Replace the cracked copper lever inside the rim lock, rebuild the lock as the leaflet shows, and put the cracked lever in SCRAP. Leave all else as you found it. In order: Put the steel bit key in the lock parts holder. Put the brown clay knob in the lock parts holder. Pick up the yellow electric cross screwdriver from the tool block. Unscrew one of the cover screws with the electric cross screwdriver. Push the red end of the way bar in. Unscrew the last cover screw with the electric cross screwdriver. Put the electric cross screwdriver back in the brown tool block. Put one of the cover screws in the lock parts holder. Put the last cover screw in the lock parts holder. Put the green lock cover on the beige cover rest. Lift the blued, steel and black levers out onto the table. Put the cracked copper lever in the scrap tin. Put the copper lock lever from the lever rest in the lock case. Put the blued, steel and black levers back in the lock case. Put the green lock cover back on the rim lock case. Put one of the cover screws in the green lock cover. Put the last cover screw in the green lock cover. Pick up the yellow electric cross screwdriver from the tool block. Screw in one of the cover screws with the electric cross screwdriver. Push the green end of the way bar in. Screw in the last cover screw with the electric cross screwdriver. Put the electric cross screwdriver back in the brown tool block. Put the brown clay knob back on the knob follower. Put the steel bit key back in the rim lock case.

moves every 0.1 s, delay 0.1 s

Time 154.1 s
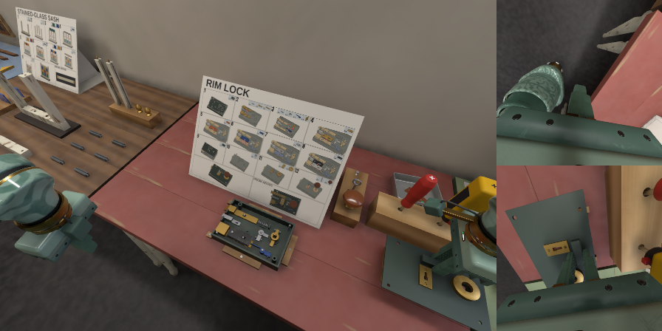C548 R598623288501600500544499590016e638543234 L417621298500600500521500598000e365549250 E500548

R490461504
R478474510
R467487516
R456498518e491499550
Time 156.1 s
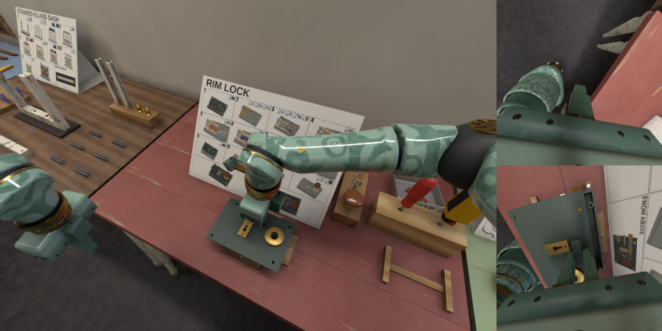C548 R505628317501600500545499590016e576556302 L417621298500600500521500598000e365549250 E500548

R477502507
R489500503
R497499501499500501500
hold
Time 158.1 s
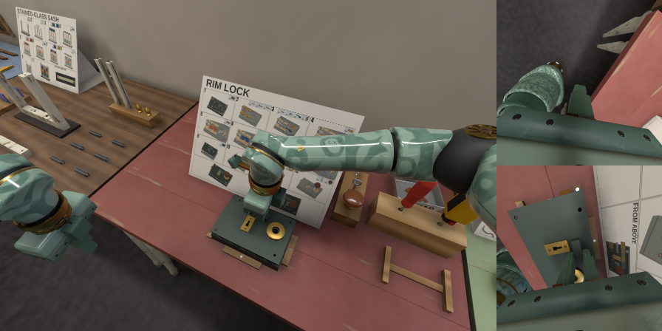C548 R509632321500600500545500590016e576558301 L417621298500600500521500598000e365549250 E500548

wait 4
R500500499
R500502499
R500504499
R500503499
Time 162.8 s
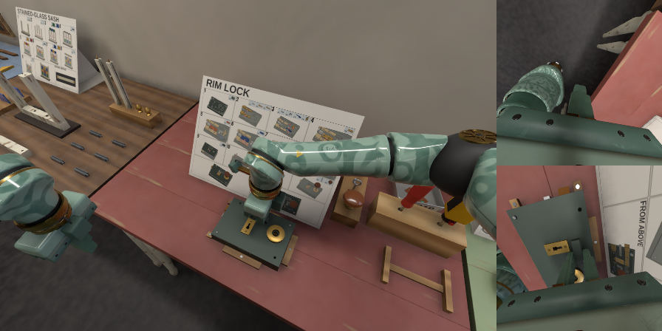C548 R509635321501600501544499590016e576559301 L417621298500600500521500598000e365549250 E500548

R500500500
R500500500
R500500499501500500500
hold
R500500499500500500500
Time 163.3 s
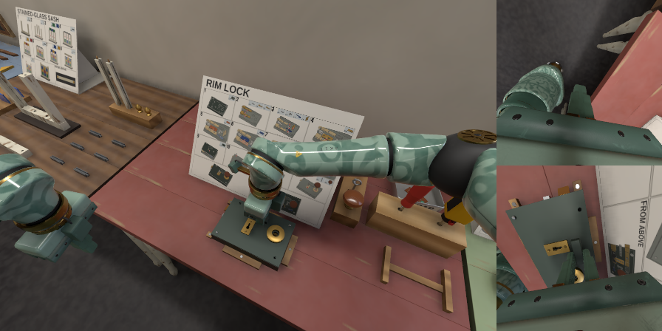C548 R509635321501600500544499590016e576560301 L417621298500600500521500598000e365549250 E500548

hold
R500499499
hold
hold
R500498499
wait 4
R500498500500500500516
R500499500
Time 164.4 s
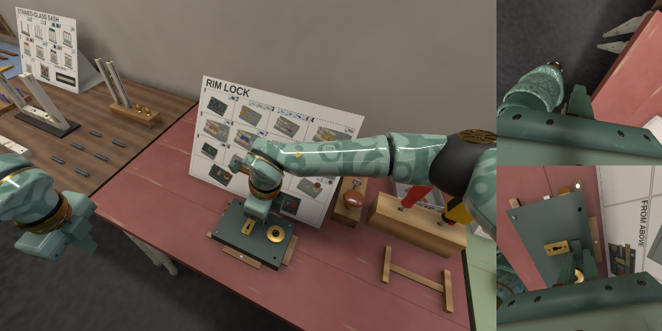C548 R509635321501600500544499590017e576559301 L417621298500600500521500598000e365549250 E500548

hold
hold
hold
R500495499
R501488499
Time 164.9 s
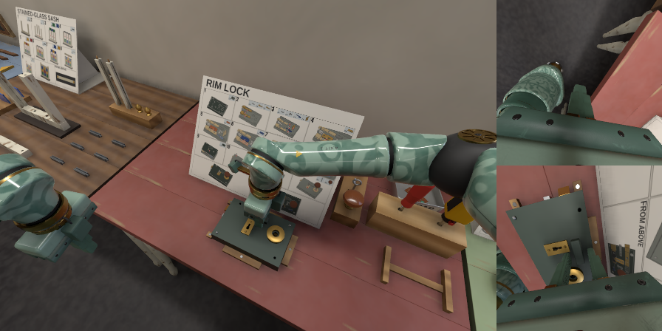C548 R509635321501600500544499590032e576559301 L417621298500600500521500598000e365549250 E500548

R506479500
R513473501500500500490
R525469503
R535468504
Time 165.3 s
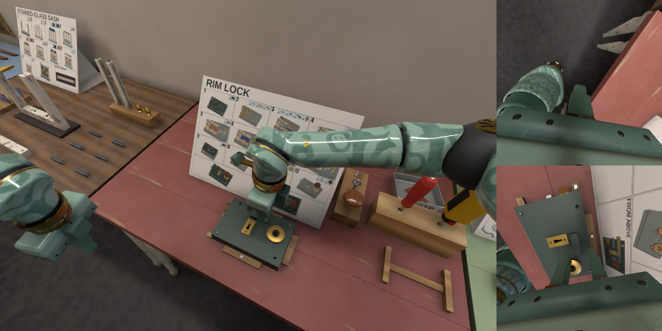C548 R513626321501600501544499590022e582552301 L417621298500600500521500598000e365549250 E500548

R541469505
R544469505
R545469506
R545469506
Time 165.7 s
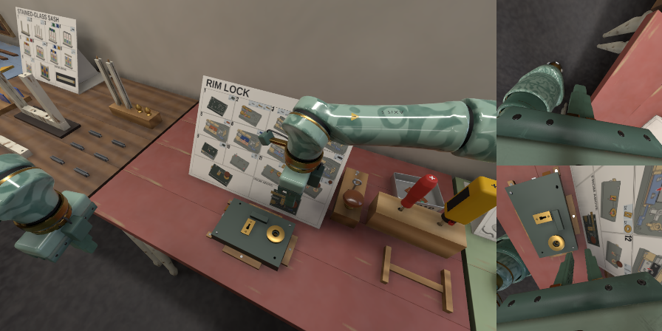C548 R530612324500600501544499590022e598543295 L417621298500600500521500598000e365549250 E500548

R545470505
R546471505500500500500
R548476506
R549482507
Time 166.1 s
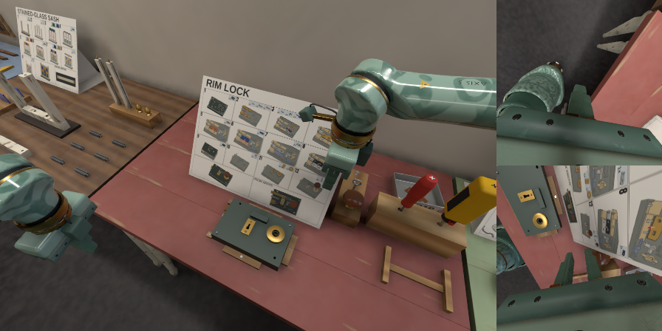C548 R547601326500600501544499590022e609537288 L417621298500600500521500598000e365549250 E500548

R549492510499500500500
R546500516
R539506526500501500500
R530510536
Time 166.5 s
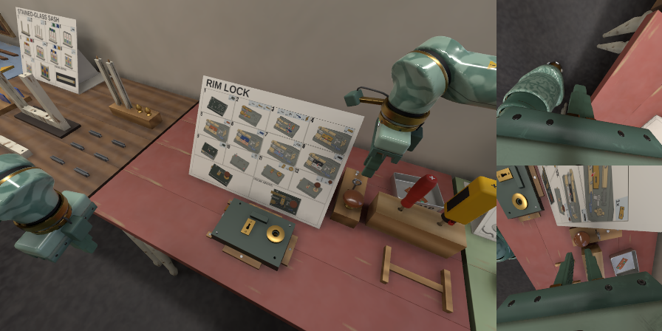C548 R569597332500600500544500590022e618535279 L417621298500600500521500598000e365549250 E500548

R522515542
R516519543
R512529535
R508539526
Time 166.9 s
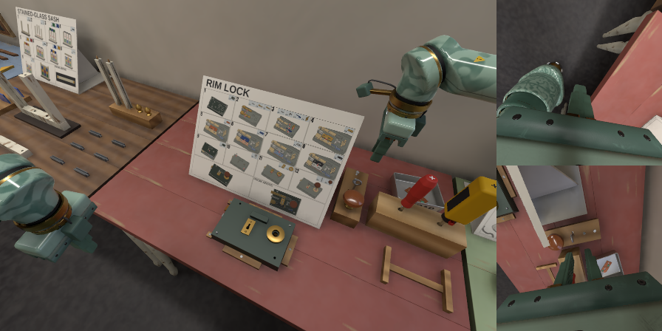C548 R579605349500600499545501589022e611539286 L417621298500600500521500598000e365549250 E500548

R506545517
R503545511
R501536507
R500524504
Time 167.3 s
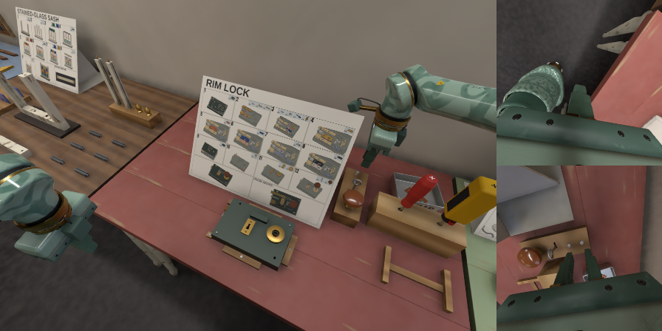C548 R581623355500600499545501589022e605548291 L417621298500600500521500598000e365549250 E500548

R500512502
hold
hold
hold
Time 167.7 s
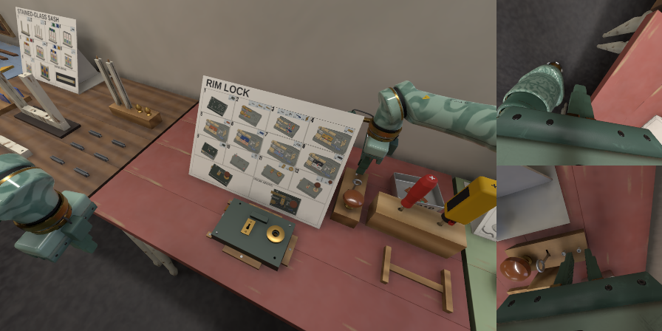C548 R581628356500600500545500589022e604550291 L417621298500600500521500598000e365549250 E500548

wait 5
R500502500
R499506500
R499509500
R499509500
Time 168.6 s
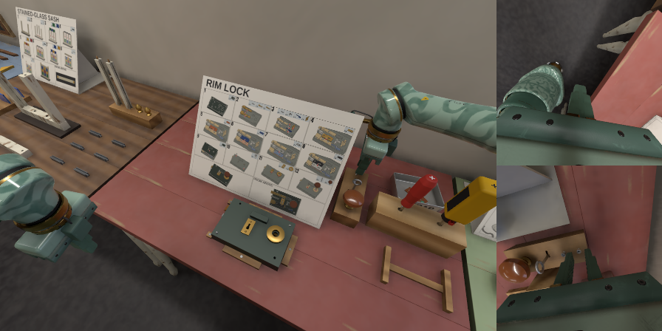C548 R581629357500600500545500589022e603552291 L417621298500600500521500598000e365549250 E500548

R499507500
R499504500
R500502500
hold
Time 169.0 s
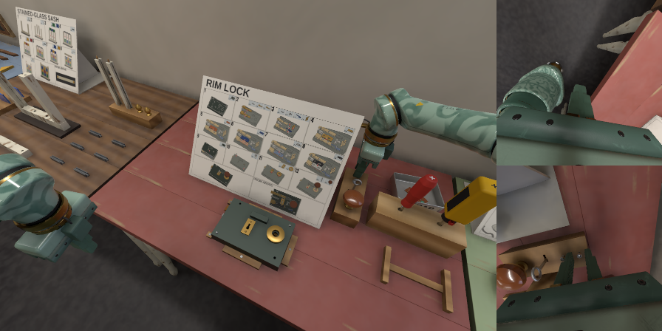C548 R580632357500600500545500589022e603553292 L417621298500600500521500598000e365549250 E500548

hold
R500499500500500500478
hold
hold
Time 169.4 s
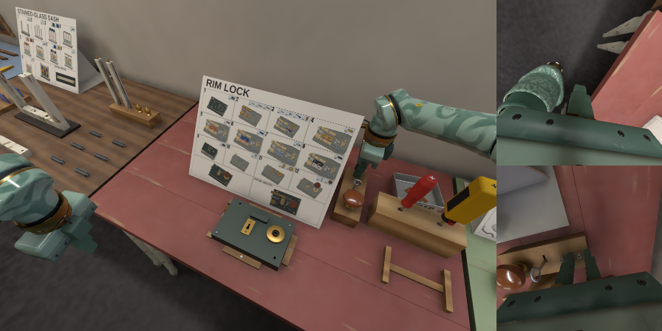C548 R581632357500600500545500589009e602553292 L417621298500600500521500598000e365549250 E500548

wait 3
R500497499
R500494499
R500490499
R500486499
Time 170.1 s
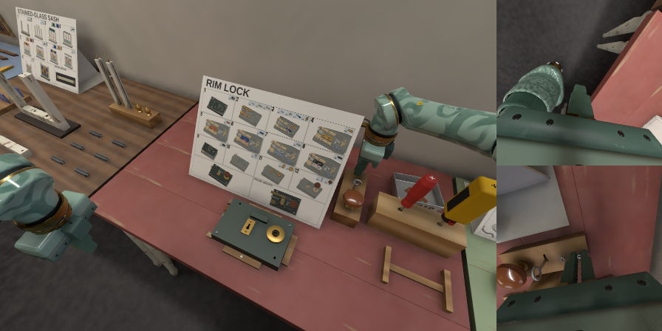C548 R581631357500600500545500589008e603552291 L417621298500600500521500598000e365549250 E500548

R500481498
R500474497500499500500
R499463494500497500500
R499454491500496500500
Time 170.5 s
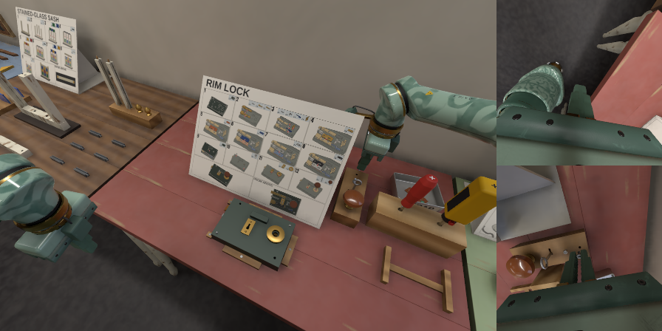C548 R580621356500600500544500590008e607545290 L417621298500600500521500598000e365549250 E500548

R499452485500494500500
R498458478499491500500
R497472466499485500500
R496488455499480500500
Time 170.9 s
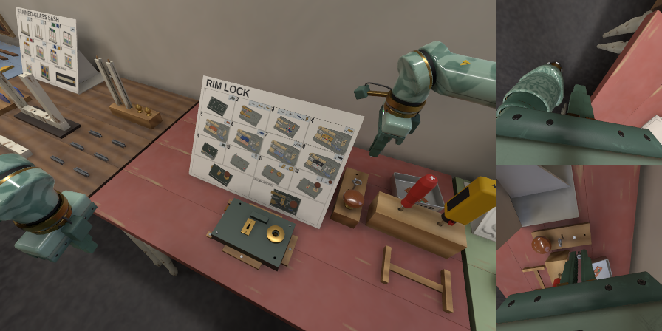C548 R580603349500600501533499594008e615536283 L417621298500600500521500598000e365549250 E500548

R492502450499477500500
R487511451499475500500
R476517457499474500500
R466519464499475500500
